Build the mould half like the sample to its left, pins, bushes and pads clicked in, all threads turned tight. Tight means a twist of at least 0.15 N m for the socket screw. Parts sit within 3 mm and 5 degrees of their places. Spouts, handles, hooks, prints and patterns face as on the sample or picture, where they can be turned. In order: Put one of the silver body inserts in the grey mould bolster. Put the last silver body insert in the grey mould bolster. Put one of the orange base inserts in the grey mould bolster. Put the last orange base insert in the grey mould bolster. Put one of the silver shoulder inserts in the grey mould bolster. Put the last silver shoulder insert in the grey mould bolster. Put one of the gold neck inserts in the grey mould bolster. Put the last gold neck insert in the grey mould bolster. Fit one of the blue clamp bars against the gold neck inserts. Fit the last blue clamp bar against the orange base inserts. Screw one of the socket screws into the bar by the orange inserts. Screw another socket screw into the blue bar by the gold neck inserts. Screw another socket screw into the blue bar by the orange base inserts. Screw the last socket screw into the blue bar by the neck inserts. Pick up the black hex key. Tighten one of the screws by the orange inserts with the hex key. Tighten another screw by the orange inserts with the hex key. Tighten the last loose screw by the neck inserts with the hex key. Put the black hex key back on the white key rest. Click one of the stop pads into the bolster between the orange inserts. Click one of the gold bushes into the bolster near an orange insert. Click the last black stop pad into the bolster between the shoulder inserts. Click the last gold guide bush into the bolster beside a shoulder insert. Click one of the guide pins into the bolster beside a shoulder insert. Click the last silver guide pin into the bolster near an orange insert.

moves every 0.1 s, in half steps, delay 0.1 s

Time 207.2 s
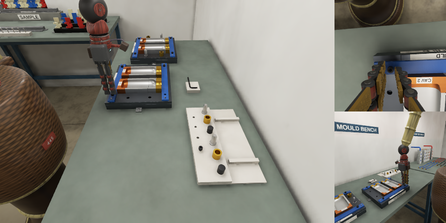C542 R442601399501600491485509598018e407436381

R498502498500472502500
R498506498
R498510498
R498508498
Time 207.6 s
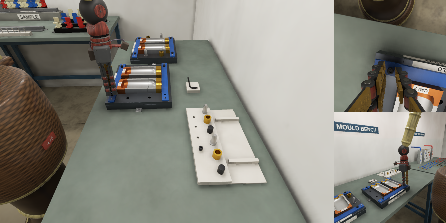C542 R442603399501600491472509596018e408437382

R498504500
R498498500500500500482
hold
hold
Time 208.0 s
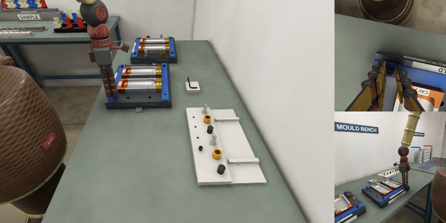C542 R442603400500600491472509596018e409438382

hold
hold
hold
hold
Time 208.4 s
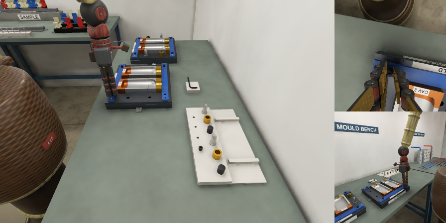C542 R442603400500600491472509596011e409438382

hold
hold
hold
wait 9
R498498498500514498500
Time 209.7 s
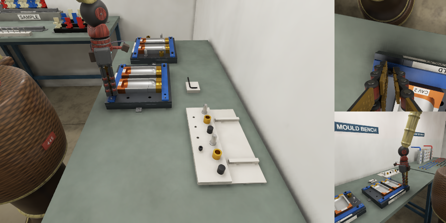C542 R442603400500600491472508596010e409438382

R498498498500532496500
R498498498500562494500
R498498498500590492500
R498498498500608490500
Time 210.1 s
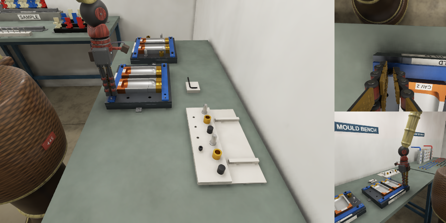C542 R443603399500600491503509600010e409438382

R498498498500616488500
R498498498500620488500
R498498498500622488500
R498498498500622490500
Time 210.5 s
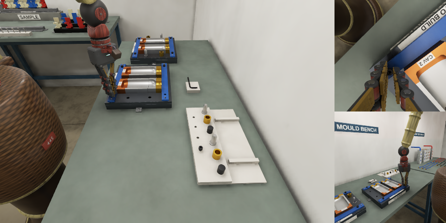C542 R443603399501600491575505565010e407439381

R498498498500622488500
R498498498500622488500
R498498498500620488500
R500498498502620488500
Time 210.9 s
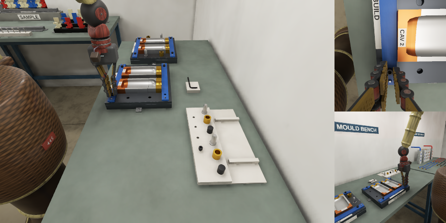C542 R443603399500600491599498485010e406440380

R500498500502622488500
R500498500500622488500
R500498500500622488500
R500498500500620486500
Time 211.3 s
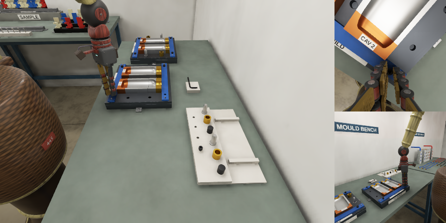C542 R443603399499600491554493416010e405441379

R500500500500622486500
R500500500500622488500
R500500500500622488500
R500500500500620488500
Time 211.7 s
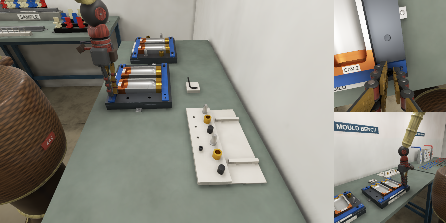C542 R442603399500600491481491402010e404441378

R500500500500620486500
R500500498500622486500
R500500498500622486500
R500500498502622488500
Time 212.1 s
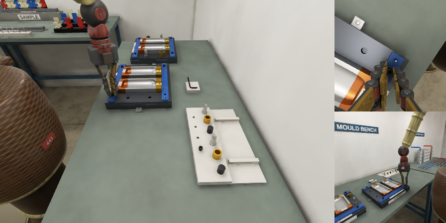C542 R442603399500600491408496460010e402442377

R500500498500620488500
R500500498500614488500
R500500498500604488500
R500500498500576490500
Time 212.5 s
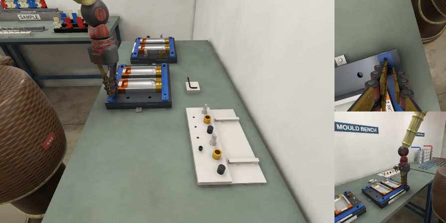C542 R442604399499600491405502531010e401443376

R500500498500550494500
R500500498500526496500
hold
hold
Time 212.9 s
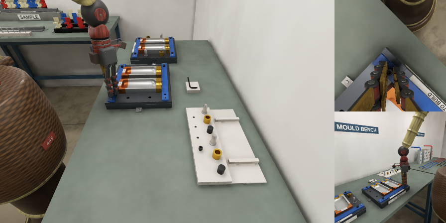C542 R442604399499600492426505567010e397446373

hold
R500500498498500498510
R500500498498500498507
hold
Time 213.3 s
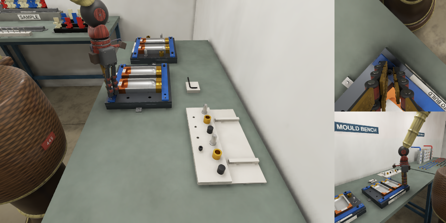C542 R442604399499600492426505567010e394448371

hold
hold
hold
hold
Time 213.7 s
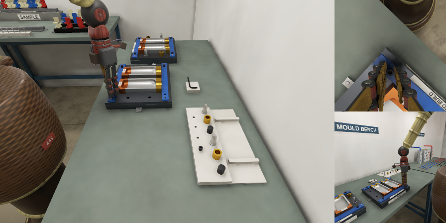C542 R443604399500600492426505567017e394449371

R498492498
R498486498
R498482498
R496484498500494500500
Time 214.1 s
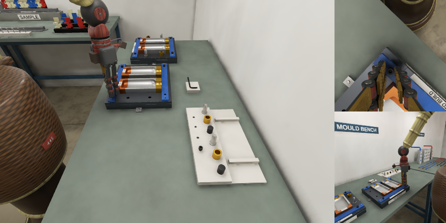C542 R442603399500600491426506567017e391449369

R498486498500482500500
R498490498500462502500
R498494498500434506500
R498496498500408510500
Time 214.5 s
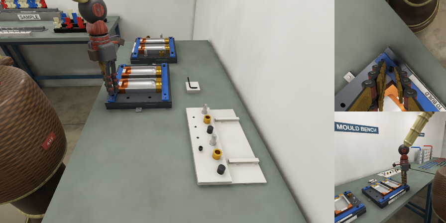C542 R443601399501600492418506557017e390448369

R498496498500390510500
R498496498500382510500
R498498496500378510500
R500496498500378510500
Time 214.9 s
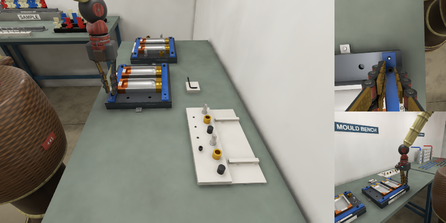C542 R442600399501600491401500488017e391447370

R498496498500378512500
R500496498500378512500
R498498496500380512500
R498496498500380510500
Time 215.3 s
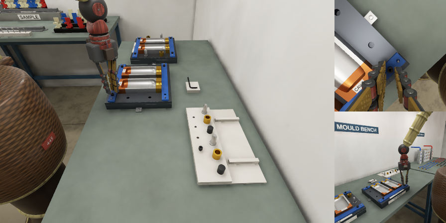C542 R443600399500600492454493412017e393445371

R498496498500378510500
R498496500500378510500
R500496500500378510500
R498498498500378510500
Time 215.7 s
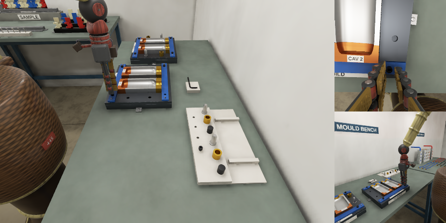C542 R443600399500600492527492404017e394444371

R498498498500378510500
R498496498500380510500
R498496500500380510500
R498496500498378510500
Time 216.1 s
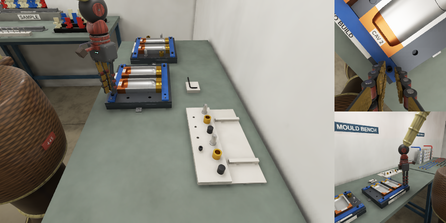C542 R443600399501600492594497467017e396443373

R498498500498378510500
R498496500500380512500
R496498498500380512500
R496498498500378510500
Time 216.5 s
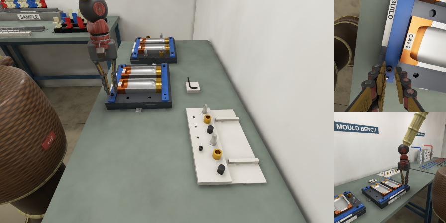C542 R443600400501600491591503540017e397442374

R496498498500378510500
R496496498500380510500
R498498498500386510500
R498498498500400510500
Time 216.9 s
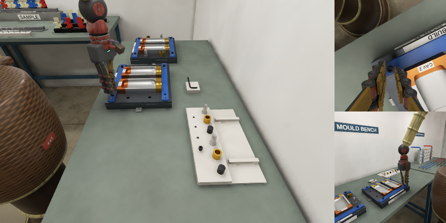C542 R442600400501600491519508598017e399441375

R498500496500428508500
R498502498500456504500
R498504498500480500500
R496508498
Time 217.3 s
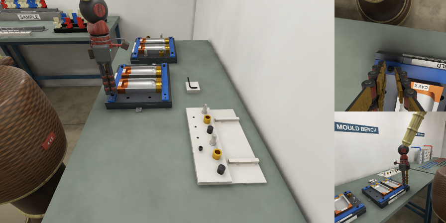C542 R443601399500600491473509596017e400441376

R498510498
R498508498500500500500
hold
R498498498500500500483
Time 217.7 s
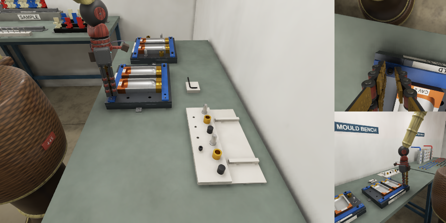C542 R442603399501600491472509596017e401442377

hold
hold
hold
hold
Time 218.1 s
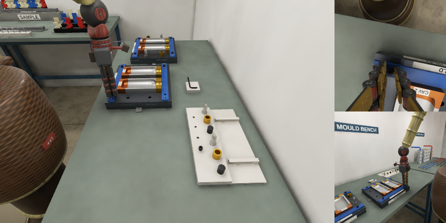C542 R442603399501600491472509596012e401442377

hold
hold
hold
hold
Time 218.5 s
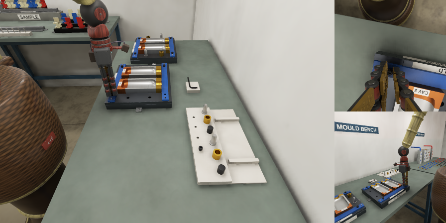C542 R442604399500600491472509596009e401442377

hold
R500498498500514498500
R500498498500532496500
R500498498500562494500
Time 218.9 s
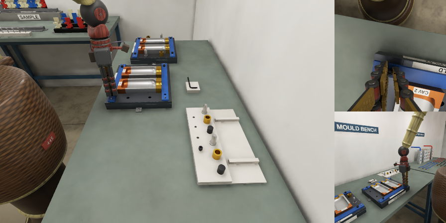C542 R442604399500600491478509597009e401443377

R500498498500590490500
R500498498500610488500
R500498498500618488500
R500498498500620488500
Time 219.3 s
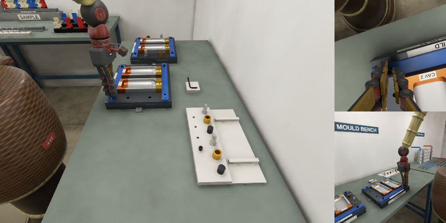C542 R443604399500600492541507591009e401443376

R500498498500622488500
R500498498500622488500
R500498498500622488500
R500498498500620488500
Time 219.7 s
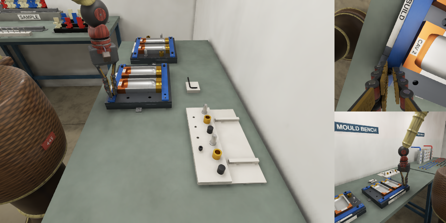C542 R443604399500600492596502528009e400444375

R498498498500620488500
R500498498500622488500
R500498498500622488500
R500498498500622488500
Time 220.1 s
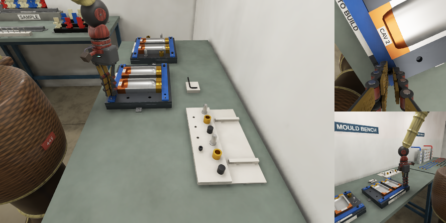C542 R443604399500600491584496446009e399445374

R500498498500622486500
R500498500500622486500
R500498500500620488500
R500498500500620488500
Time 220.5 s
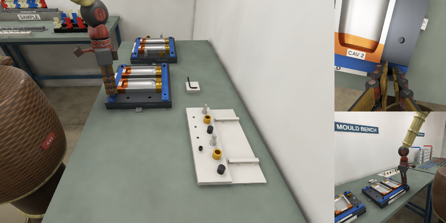C542 R442604399500600491513491401009e398446374

R500500500500622488500
R500500500500622486500
R500500498500622486500
R500500498500620486500
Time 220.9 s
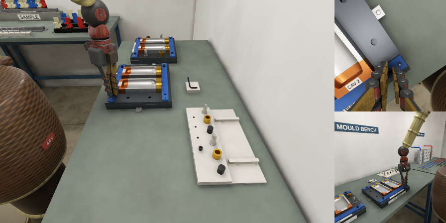C542 R442604399499600491434493426009e397446373

R500500500500620486500
R500500500500622486500
R500500500500620488500
R500500498500614488500
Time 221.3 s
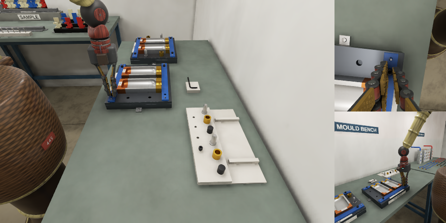C542 R442604399500600491400500502009e396447372

R500500498500604488500
R500500498500572490500
R500500498500538494500
R500498498500518496500
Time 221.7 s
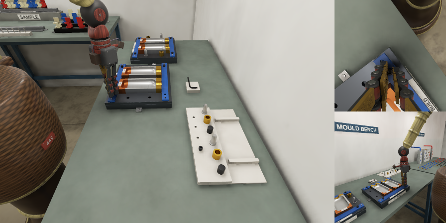C542 R442604399500600492420505559009e395448372

R500498498500514498500
R500500498500512498500
hold
hold
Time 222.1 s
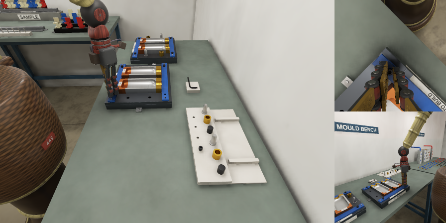C542 R442604399500600492426505567009e394448371

R500500498500500498510
R500500498500500498509
hold
hold
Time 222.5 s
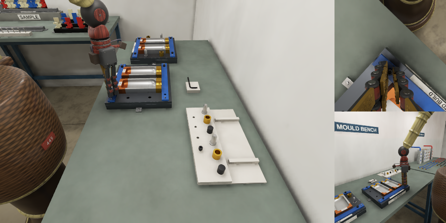C542 R442604399500600492426505568009e393449371

hold
hold
hold
hold
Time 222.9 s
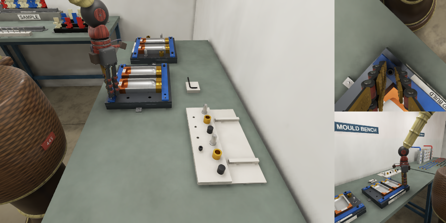C542 R442604399500600491427506568017e393450370

R498488498
R498474498500496500507
R502458496500492500500
R506454490500482500500
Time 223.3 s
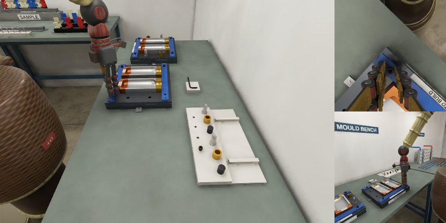C542 R443602399500600491426506567018e391448370

R518468482500462502500
R532484474502442506500
R544496464502420508500
R554498458502404508500
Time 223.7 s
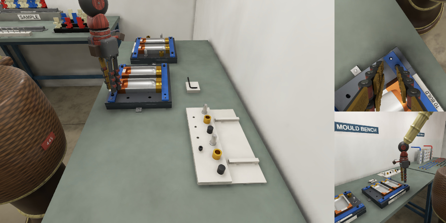C542 R447596395500600492409503541025e392445366

R558496454500396508500
R556496454500394506500
R556496454502394506500
R556496454502394506500
